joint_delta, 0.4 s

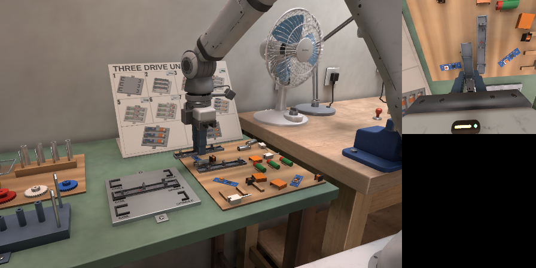R joints -23 26 105 -1 50 109, 534 197 897, 0 -1 -100, -100 -7 0, 22. Torso joints 417. Camera -95 420 1172, 89 -32 -33, -34 -94 0

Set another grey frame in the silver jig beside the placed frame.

R373549419507531628478
